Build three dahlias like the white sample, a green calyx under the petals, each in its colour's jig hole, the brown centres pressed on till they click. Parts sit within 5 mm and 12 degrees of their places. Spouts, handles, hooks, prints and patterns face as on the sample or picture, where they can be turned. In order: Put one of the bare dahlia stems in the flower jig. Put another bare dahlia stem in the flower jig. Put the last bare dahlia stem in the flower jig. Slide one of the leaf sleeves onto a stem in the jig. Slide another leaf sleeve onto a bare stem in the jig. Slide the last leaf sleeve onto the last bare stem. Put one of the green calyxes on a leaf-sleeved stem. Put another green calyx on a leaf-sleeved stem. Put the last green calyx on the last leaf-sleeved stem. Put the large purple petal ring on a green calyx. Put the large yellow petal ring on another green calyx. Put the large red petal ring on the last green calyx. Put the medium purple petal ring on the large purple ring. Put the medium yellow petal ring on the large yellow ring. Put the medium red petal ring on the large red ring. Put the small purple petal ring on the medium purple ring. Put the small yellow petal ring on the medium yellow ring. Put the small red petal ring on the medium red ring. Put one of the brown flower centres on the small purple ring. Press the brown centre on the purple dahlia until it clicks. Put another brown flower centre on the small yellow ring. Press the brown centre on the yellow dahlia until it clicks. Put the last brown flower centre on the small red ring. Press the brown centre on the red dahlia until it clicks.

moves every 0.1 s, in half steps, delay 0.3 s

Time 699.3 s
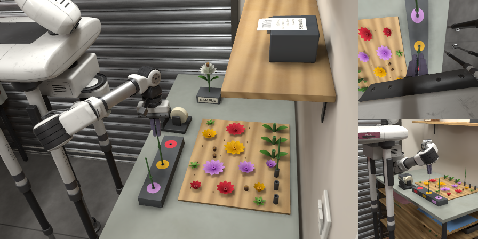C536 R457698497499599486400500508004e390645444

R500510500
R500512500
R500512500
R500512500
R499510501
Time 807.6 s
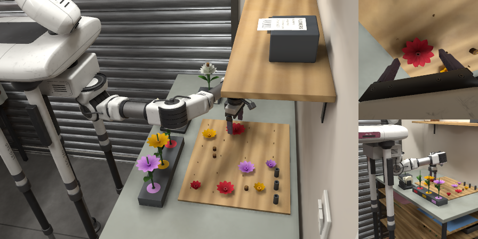C536 R537738551500600500448500414101e475667486

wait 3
R501502499
R501504499
R501508499
R500510500
R500510500
R500510500
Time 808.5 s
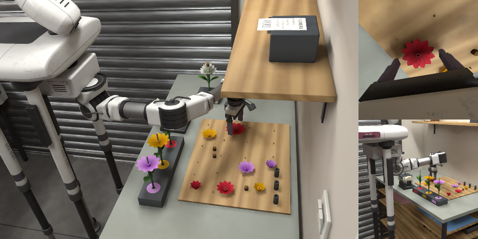C536 R537739551501600500448500414101e475668486

R500508500500500500497
R500508500
R500506500
hold
hold
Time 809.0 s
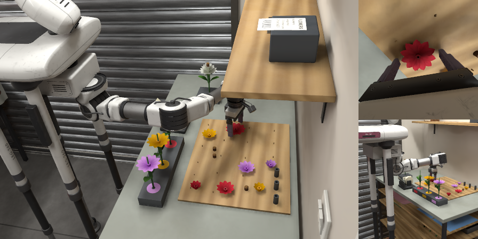C536 R537741551500600500448500414101e476669486

R500500500500500500497
hold
R500500500500500500497
hold
R500500500500500500497
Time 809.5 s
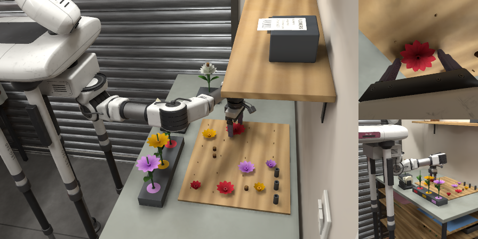C536 R537742551500600500448500414095e476669486

hold
R500500500500500500497
hold
R500500500500500500497
hold
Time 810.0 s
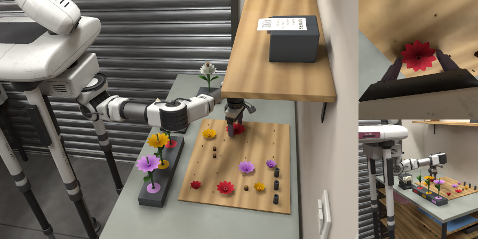C536 R537742551500600500448500414086e476669486

R500500500500500500497
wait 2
R500488500
R497472500
R489448497
R477432492
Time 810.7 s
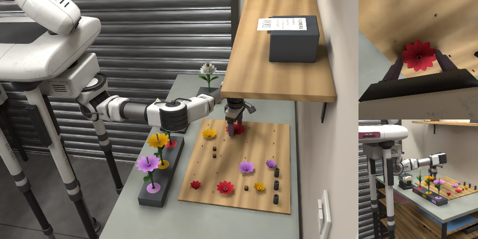C536 R537741551500600500448500414084e476669486

R454426484
R430430478
R417434474
R416436472
R413438472
